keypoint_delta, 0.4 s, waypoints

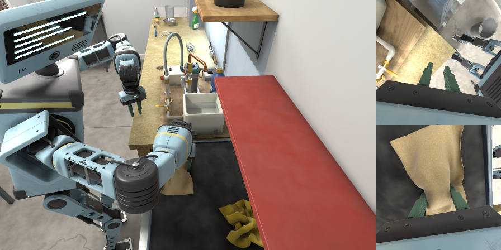R -26 732 553, -1 100 0, -100 -1 5, 55. L -245 646 805, 0 100 -1, -86 -1 -52, 28. Base. Camera 746, 0 67 74, 100 0 0

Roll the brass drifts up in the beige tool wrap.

R508500498490500507509500494 L500500500 B500500500
